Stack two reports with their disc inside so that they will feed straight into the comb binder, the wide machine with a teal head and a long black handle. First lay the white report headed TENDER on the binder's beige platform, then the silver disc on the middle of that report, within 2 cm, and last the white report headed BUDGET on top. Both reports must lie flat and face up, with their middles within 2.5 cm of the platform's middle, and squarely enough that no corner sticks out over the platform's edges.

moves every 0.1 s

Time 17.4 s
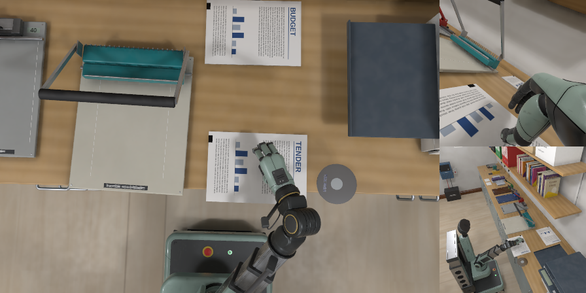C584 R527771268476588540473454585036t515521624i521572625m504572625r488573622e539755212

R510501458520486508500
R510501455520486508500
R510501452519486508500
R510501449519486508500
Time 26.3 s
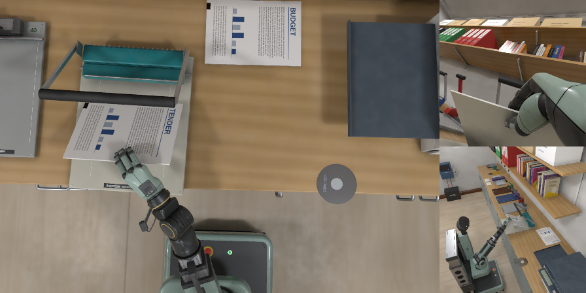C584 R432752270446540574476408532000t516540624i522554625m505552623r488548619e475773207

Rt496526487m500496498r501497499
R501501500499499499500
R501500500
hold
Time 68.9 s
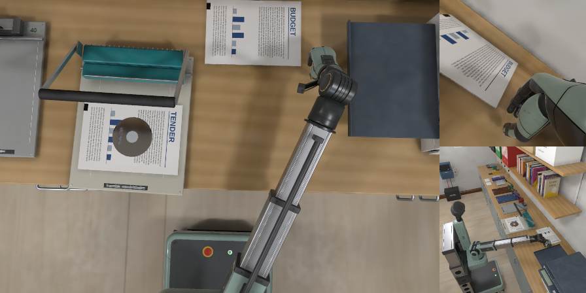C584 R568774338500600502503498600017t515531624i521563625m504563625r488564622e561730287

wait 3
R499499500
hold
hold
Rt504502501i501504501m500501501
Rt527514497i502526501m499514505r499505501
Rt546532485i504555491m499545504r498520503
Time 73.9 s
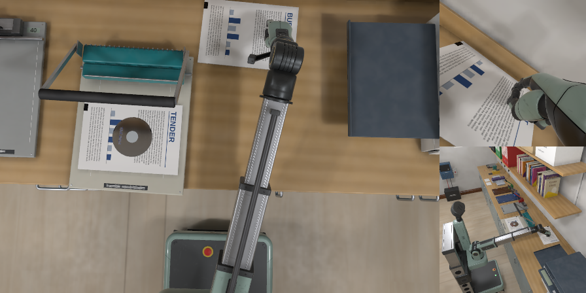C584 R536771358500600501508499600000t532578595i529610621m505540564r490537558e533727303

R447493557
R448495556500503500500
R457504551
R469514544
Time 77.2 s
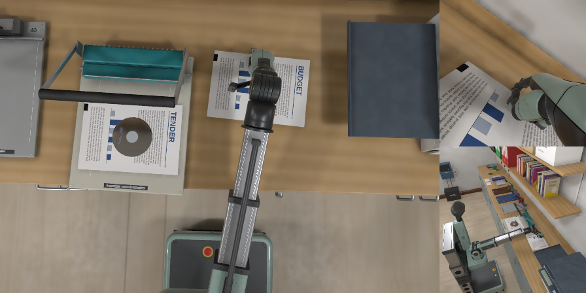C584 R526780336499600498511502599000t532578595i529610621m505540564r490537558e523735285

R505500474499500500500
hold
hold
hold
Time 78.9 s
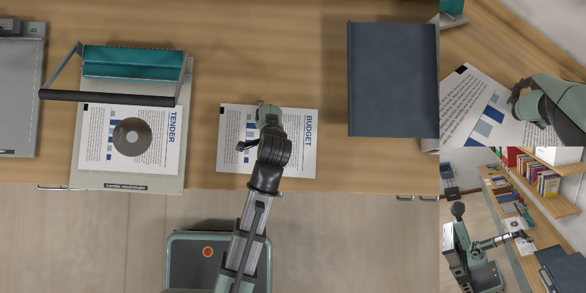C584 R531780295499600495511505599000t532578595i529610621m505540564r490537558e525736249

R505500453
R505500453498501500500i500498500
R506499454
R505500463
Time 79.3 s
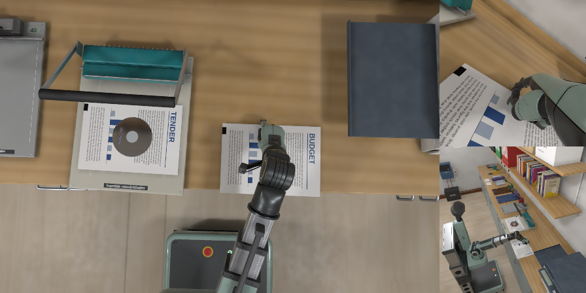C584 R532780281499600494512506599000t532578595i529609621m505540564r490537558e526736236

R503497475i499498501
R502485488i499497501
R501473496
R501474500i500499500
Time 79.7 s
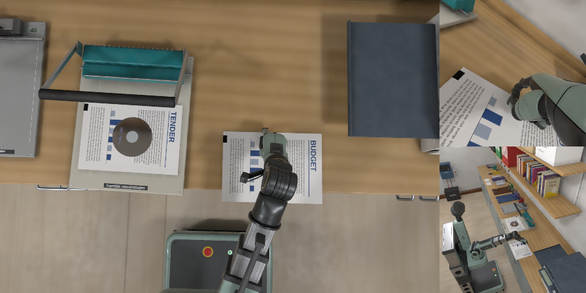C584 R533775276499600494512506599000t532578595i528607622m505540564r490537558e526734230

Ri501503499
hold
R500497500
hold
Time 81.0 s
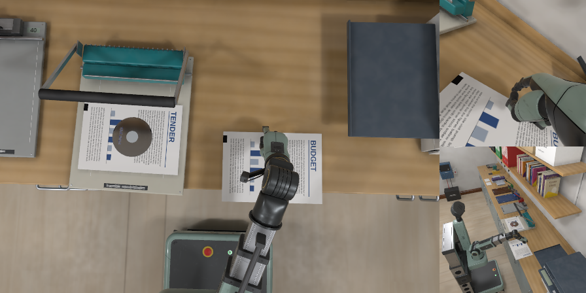C584 R533772277499600493512507599000t532570603i528610621m505538570r490536561e526730231

Rt488426528i493494504m499541557r499521555
Rt486429514i494496502m499565547r498556557
Rt488452500m499556522r498570535
Rt493476496r499545510
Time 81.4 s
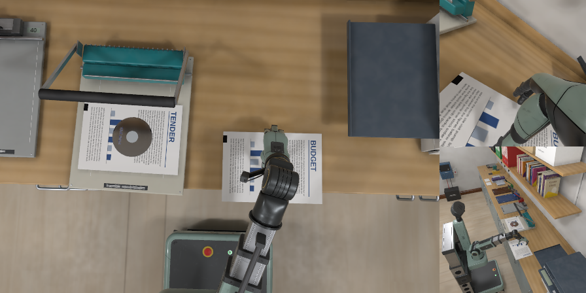C584 R533772277499600493512507599093t517494625i521605624m504600626r488593624e526730231

Ri500501500m500511499r500519499
Rr500509498
hold
hold
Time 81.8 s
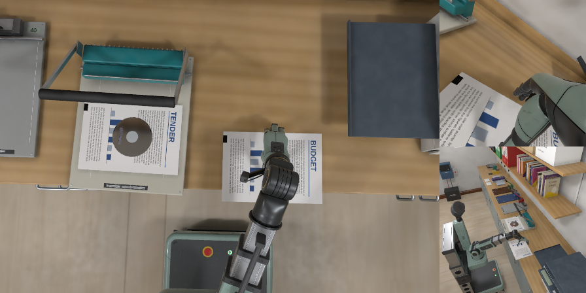C584 R533772277499600493512507599096t516488623i521606624m504606625r488606621e526730231

R503491491506496502500t499506501i500499500m500498500r500499500
R506481481513493503500t499509501i500495501m500495500r500494500
R509473472519490505500t500511501i500492501m500491500r500491500
R510470468521489505500t500511500i500491501m500490500r500489500
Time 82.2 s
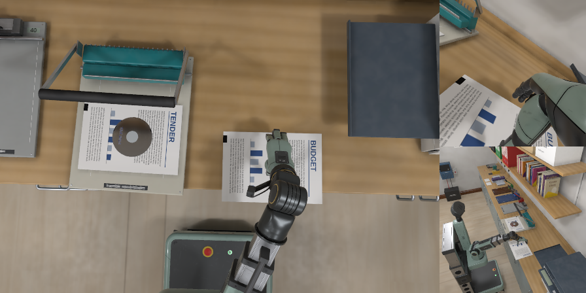C584 R534767272496600506505494600086t515498624i521599625m504599625r488599621e529729223

R510470468522489505500t500511500i500490500m500489500r500489500
R510470468522489505500t500511500i500490500m500489500r500489500
R510470468522489506500t500511500i500489500m500489500r500489500
R511470468522489506500t500511500i500489500m500489500r500489500
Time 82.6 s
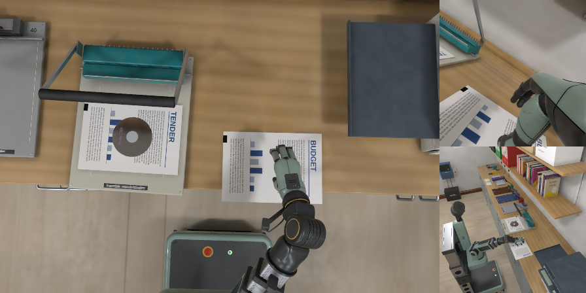C584 R537758262489595528494471596059t515512624i521586625m504585625r488585621e535730206

R511470468522489506500t500511500i500489500m500489500r500489500
R511470468523489505500t500504500i500489500m500489500r500489500
R511470469523489505500t500502500i500495500m500495500r500495500
R511471469523489505500t500502500i500495500m500496500r500496500
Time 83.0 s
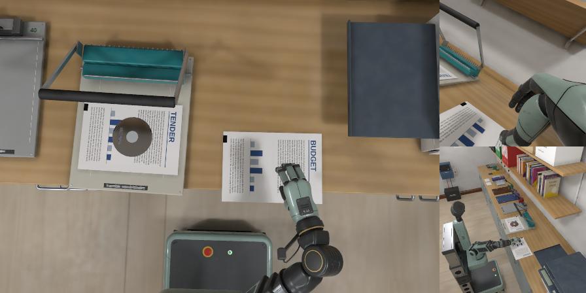C584 R539748253480585548485449585041t515518624i521575625m504574625r488574621e542732192

R512471469522489506500
R512471469522488506500
R512471469522488506500t501510498i500493499m500496499
R512471470522488506500t500499500i500499500m499500500
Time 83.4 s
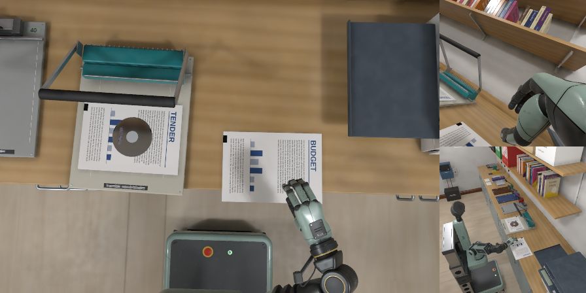C584 R542739244468570564480430568031t516524624i521570625m504571625r488573621e549734183

R511471470522489506500t500499500i500501500
R511472470522488506500m500501501
R511472471523488506500
R511473472522489505500
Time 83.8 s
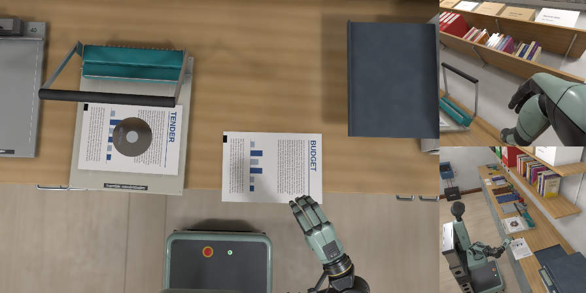C584 R545729235457552574477415547036t515521624i521572625m504572626r488573621e556737176

R509480480516492504500
hold
hold
hold
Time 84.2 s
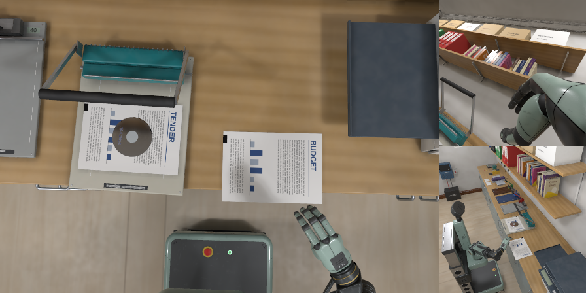C584 R547725231452543577477409536036t515521624i521572625m504572626r488573621e560739174

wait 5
R499500502
hold
hold
R500499501
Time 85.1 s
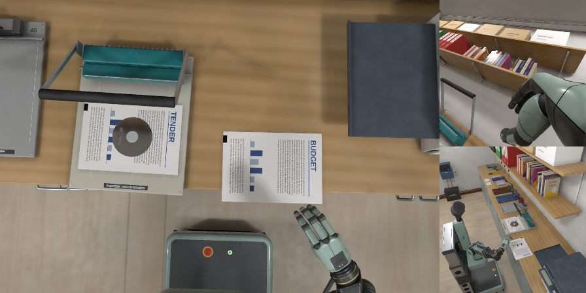C584 R546725231451542576477409536036t515521624i521572625m504572626r488573621e560739174

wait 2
R500501501
R500505501
R500510501e500510500
R500516501e500517500
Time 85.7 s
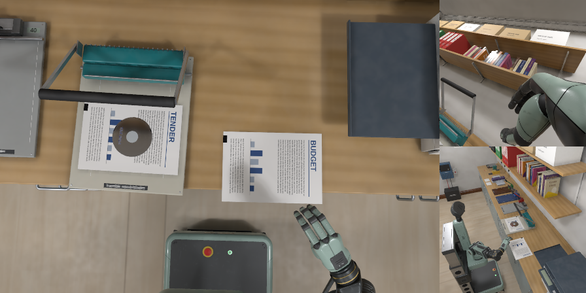C584 R547726231451542576477409536036t515521624i521572625m504572626r488573621e560740174

R500523501e500524500
R500529501e500529500
R500534501e500534500
R500537500e499536500
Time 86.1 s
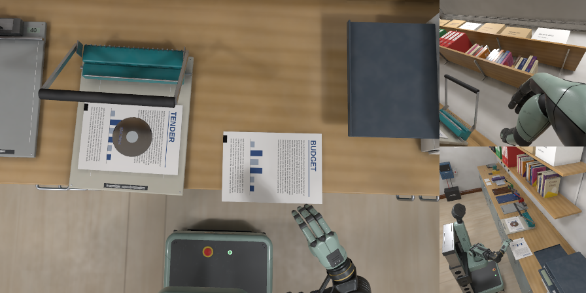C584 R547734231451542576477409536036t515521624i521572625m504572626r488573621e560748174

R500535500e500535500
R500532500e500532500
R500527501e500527500
R500525501e500526501
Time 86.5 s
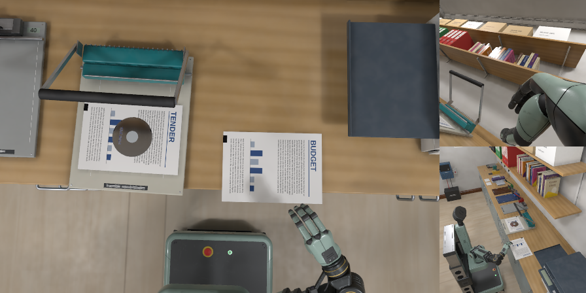C584 R547745231451542576477409536036t515521624i521572625m504572626r488573621e560758174

R500526501e500527501
R500530501e500531500
R500532501e500532500
R500530501e500531500
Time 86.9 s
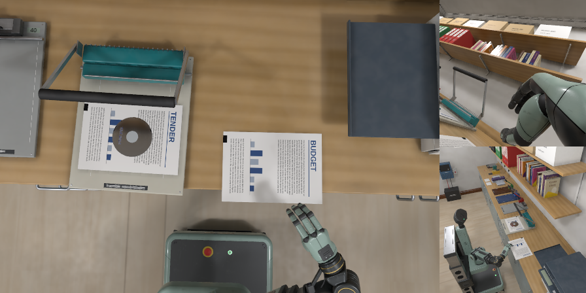C584 R547754231451542576477409536036t515521624i521572625m504572626r488573621e560767174

R500531501e500532500
R500531501e500531500
R500531501e500531500
R500529501e500530500
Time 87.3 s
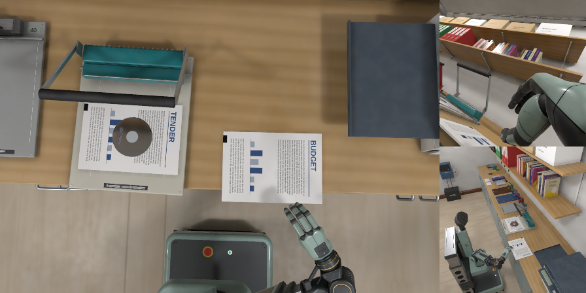C584 R547763231451542576477409536036t515521624i521572625m504572626r488573621e560777174

R500530500e500531500
R500531500e500532501
R500531500e500532501
R500530501e500531500
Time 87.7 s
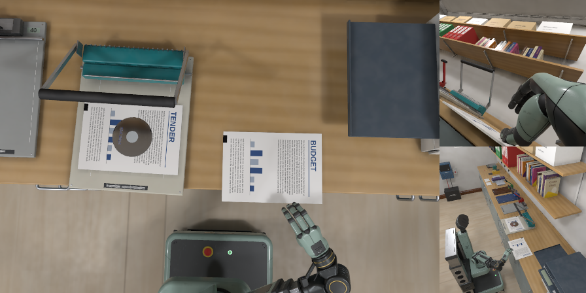C584 R547773231451542576477409536036t515521624i521572625m504572626r488573621e560786174

R500528501e500529501
R500524501e501526501
R500518501e501520501
hold
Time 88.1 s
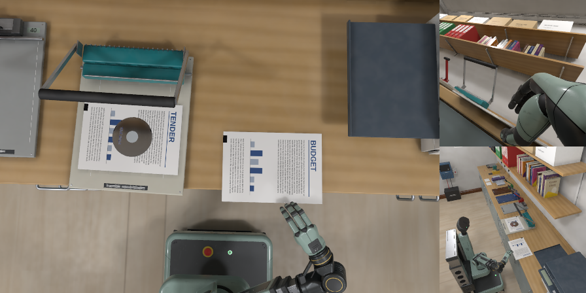C584 R547780231451542576477409536036t515521624i521572625m504572626r488573621e560794174

hold
hold
hold
hold
hold
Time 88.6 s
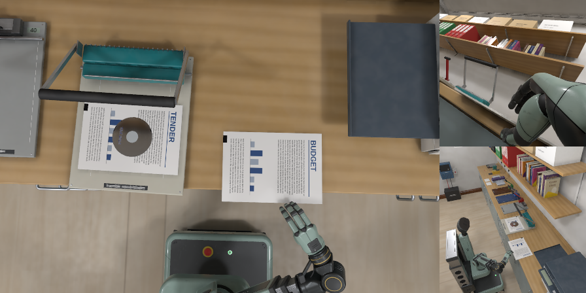C584 R547782231451542576477409536036t515521624i521572625m504572626r488573621e560795174

R499501508500499500500t500502500i500498500m500497500r500498500
R499501515t500505500i500495500m500494500r500495500
R498501521500498500500
R499501523500498500500t500504500i500495500m500494500r500495500
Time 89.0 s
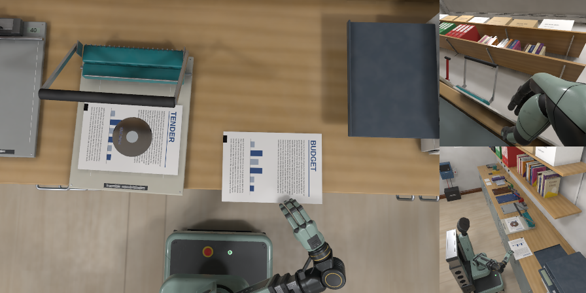C584 R546782234451542576477409535028t515525624i521568625m504567626r488569621e561796177

R498501524500498500500t500503500i500495500m500494500r500495500
R499501523t500503500i500495500m500494500r500495500
R499500518500499500500t500503500i500495500m500494499r500495500
Rt500504500i500495500m500494499r500495500
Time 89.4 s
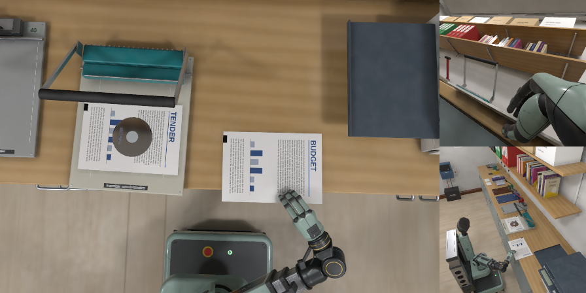C584 R546782241449542575476409535018t515528624i521563625m504560625r488563621e562795183

Rt500504500i500495500m500495500r500495500
Rt500504500i500495500m500501500r500495500
Rt499504500i500495500m500501500r500495500
Rt499504500i500494500r500495500
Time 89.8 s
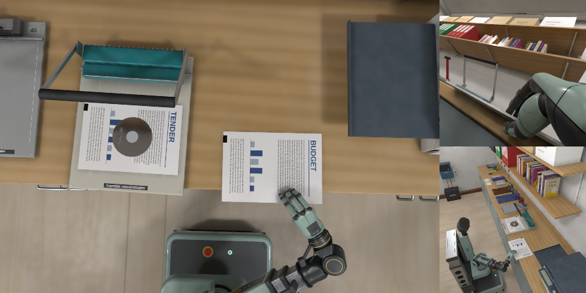C584 R546782242449542575476409535010t515533624i521558626m504558625r488557622e562795184

Rt500504500i500500499r500495500
R500499501t500504500i500500499r499500500
R500488501504500503500t500504500r500501499
R500475502508500506500t500501500i500498500r500498499
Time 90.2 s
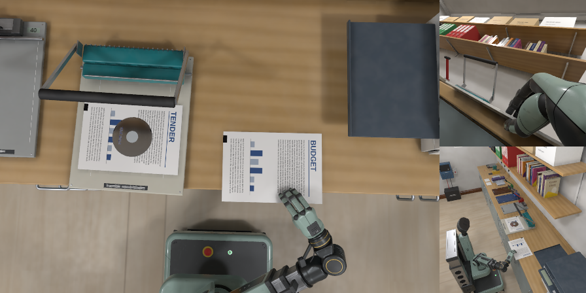C584 R546781242449541575477409534007t515536625i521558625m504558625r487555622e562795185

R500460504512500509500t501513495i499491497m500496498
R500451507514500510500t503524489i499485494m500493497r500497499
R501444510515500510500t504532483i499481491m500491496r501496498
R501441512515500510500t504529485
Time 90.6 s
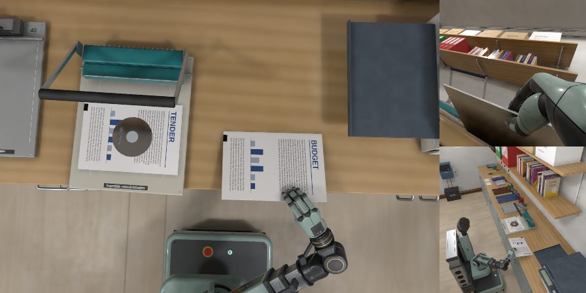C584 R546767244446526580485404522000t516541623i520556625m504554623r488552620e562791187

R501439513515500511500i500479490
R501441513515500511500i503478490r500499500
R500456510511500508500t503525487i503477489m501494497
R500473506507500505500
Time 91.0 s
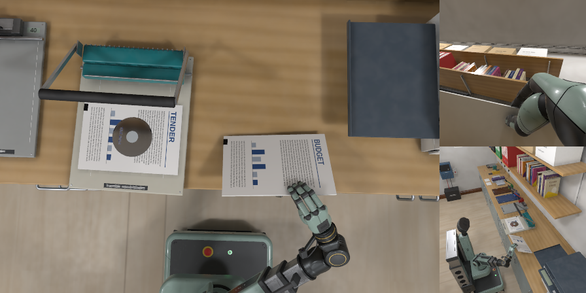C584 R546749248444509582495400507000t516543622i519557626m504554624r488552621e562784193

Rt501524488r500497499
hold
hold
Rr501496498
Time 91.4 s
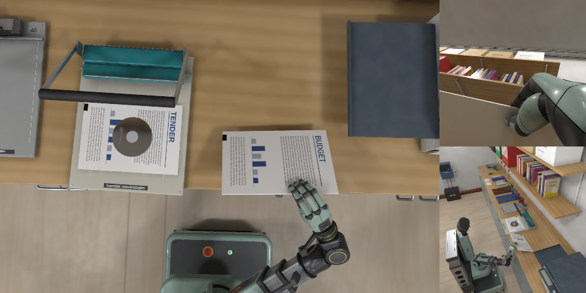C584 R546746248444506583497400505000t516543622i519557626m504554624r488551621e561783194

R497500501
R479500507
R459500514501501500500
R442500520t500524488
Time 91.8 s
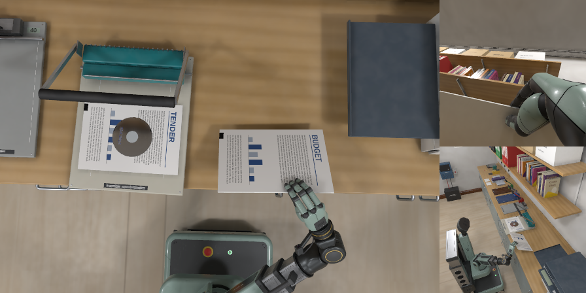C584 R542746250444505583497400505000t516543622i519557626m504554624r488551620e557783195

R434500522501502500500
R431499522
R430499521500502500500
R429499520500502500500t499523489
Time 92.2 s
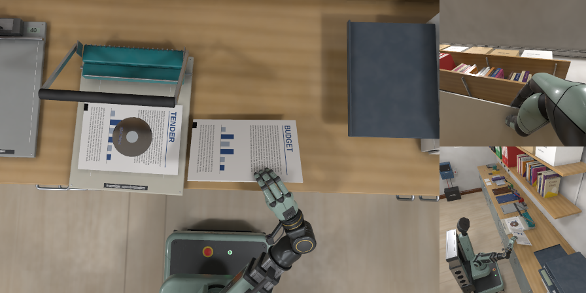C584 R521746257445505584497400505000t516543622i519557626m504554624r488551620e540784199

R429499519
R428500519501502501500
R428500518501502500500
R428500517501502500500
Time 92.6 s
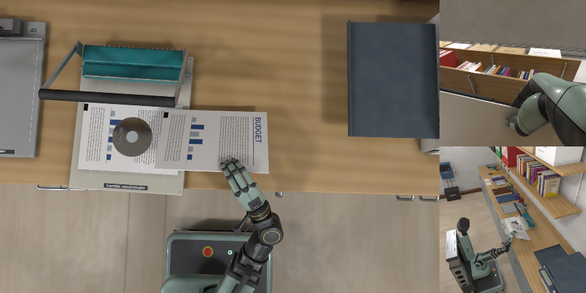C584 R500746264447505585498400505000t516543622i519557625m504554624r488551620e522785203

R428500515501502500500
R428499514
R427499512500502500500
R427499510500502500500t498522489i500476488r500496498
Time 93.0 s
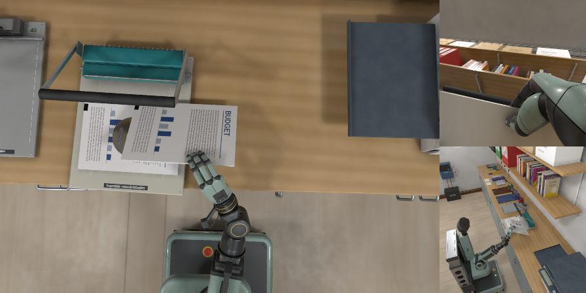C584 R478746269449505586498400504000t516543622i519557625m504554624r488551620e504785206

R426500508
R426500505501502500500
R427500502
R432504498
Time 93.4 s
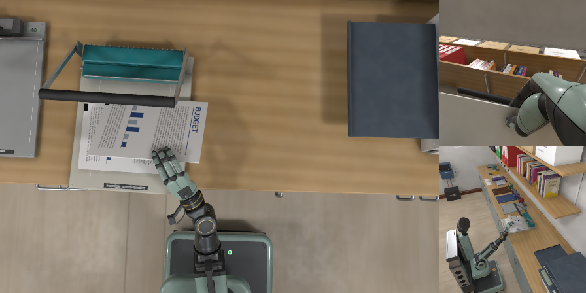C584 R455747271451505587498400504000t516542622i521556625m504554624r488551620e486785207

R440509495500501499500
R458515494497500498500t497522490i499477489m500493496r501495497
R476519494493498495500
R491518494489496493500
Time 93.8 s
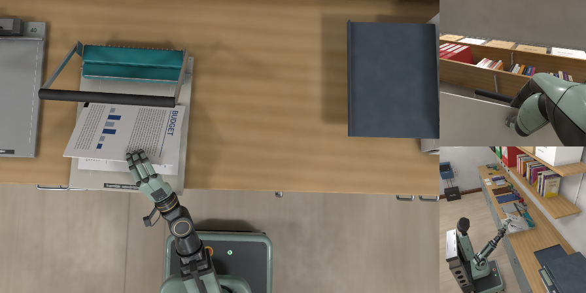C584 R440751270451508587496400507000t516542622i520556625m504554623r488550620e475787205

R498514495485495490500
R501512496482495489500
R502511497480495488500
R503509499483496490500
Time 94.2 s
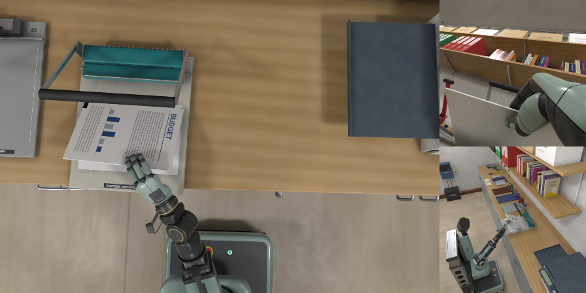C584 R438755268448527581485404522000t515541623i520555625m504552623r488549619e478783203

R503506500488498494500t497524489m501496498r500498499
R503502500
hold
R501499500499500499500
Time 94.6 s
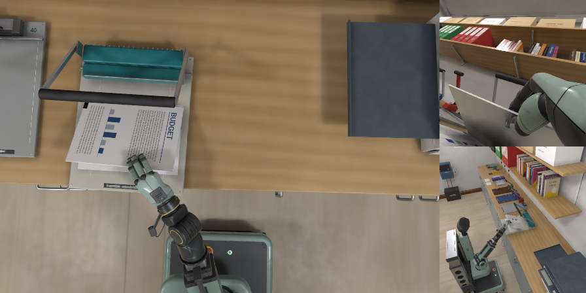C584 R439758267448538577479407532000t515540623i520555625m504552623r488548619e479779203

hold
hold
R500506498496500497500
R500513496493500495500t496519492i500484493m500498499r501499500
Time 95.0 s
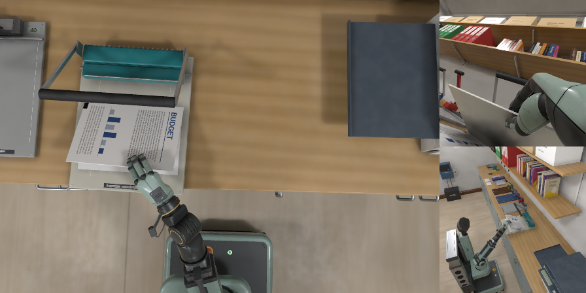C584 R439758267449539576479408532000t515540624i520555625m505552623r488548619e479779202

R500518495490500493500t497513495i501487495m499500500r501500500
R500520495490500492500t497510496i501490496m500501501r500501500
R500519495490500493500t498508497i501492497m500502501
R501519496491500494500t498507497i499495498m500502501r500501501
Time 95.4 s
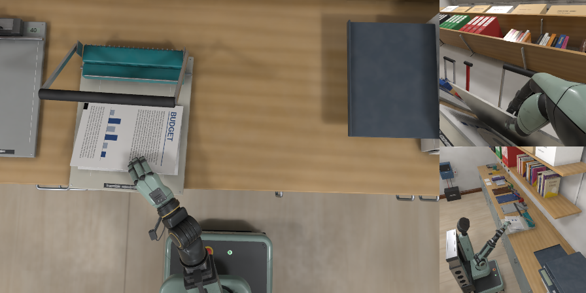C584 R439764265452550572472413541001t515538624i521554625m504553624r488550619e479778201

R501518497492500494500t498507497i499496498r500504502
R500516497492500495500t498506498
R500511498494500496500t499506498i500496498m500501500r499502501
R500506499i500496499r499501500
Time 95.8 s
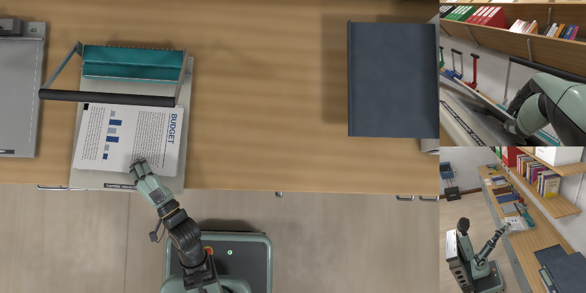C584 R439769264454557568468418548005t515536624i521556625m504556624r488553621e479779200

Rt499506498
Ri500496499
hold
R501500501499499499500
hold
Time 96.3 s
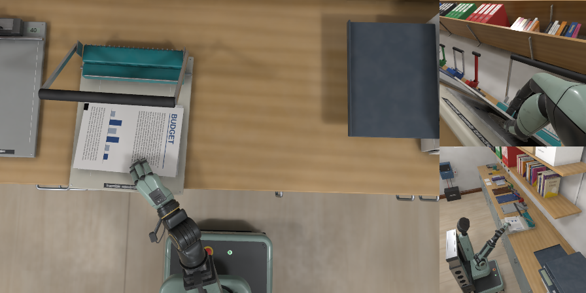C584 R439770264455559567468419549006t515535624i521556625m504556624r487553621e479779200

hold
R500500501499500499500i500496499
hold
hold
